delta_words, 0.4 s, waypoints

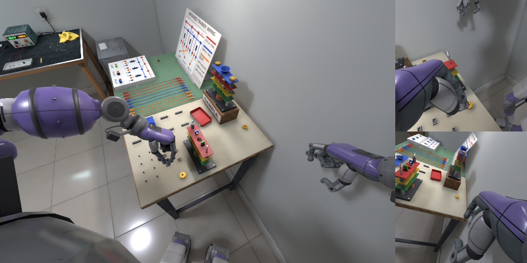R 320 403 152, -17 98 -3, -16 0 99, 30, tips 16 16 107, 16 78 108, 6 44 74, -10 40 66. L -102 475 219, 10 91 -41, -97 0 -24, 0, tips 15 -36 124, 16 -59 126, 7 -44 64, -10 -41 57. Base. Camera 605, 0 82 58, 100 0 0

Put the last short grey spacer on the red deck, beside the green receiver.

R down 1 open 1t499500500i500500500m500500499r500500500 L right 80 up 55 away 23 ccw 10 close 1t501487495i502512495m500499498r500498499 B500500500
